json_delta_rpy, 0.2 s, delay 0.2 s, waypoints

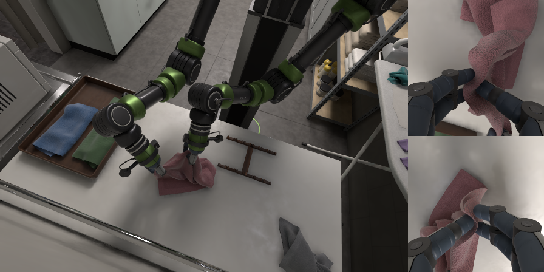R 683 -226 987, -3 12 -99, -33 -94 -10, 0, tips 0 -11 145, 12 6 147, -12 5 147. L 594 -143 986, 7 -17 -98, 92 40 0, 0, tips 0 7 142, 12 -9 145, -12 -9 145. Base. Camera 862 -57 1628, -48 -8 -87, -32 94 9

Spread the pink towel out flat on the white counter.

{"right": {"position": {"x": -17.3, "y": -47.5, "z": -33.3}, "rotation": {"roll": -0.2, "pitch": -0.2, "yaw": -3.3}, "thumb": {"thumb_x": 0.0, "thumb_y": 14.6, "thumb_z": -6.6}, "index": {"index_x": 0.0, "index_y": -12.5, "index_z": -6.2}, "middle": {"middle_x": 0.0, "middle_y": -11.8, "middle_z": -5.8}}, "left": {"position": {"x": -11.1, "y": -42.3, "z": -33.1}, "rotation": {"roll": -0.1, "pitch": 0.2, "yaw": -5.1}, "thumb": {"thumb_x": 0.0, "thumb_y": -6.3, "thumb_z": -3.6}, "index": {"index_x": 0.0, "index_y": 6.9, "index_z": -3.7}, "middle": {"middle_x": 0.0, "middle_y": 7.5, "middle_z": -3.1}}, "base": {"forward": 0.0, "left": -0.4, "turn_left": 0.0}}
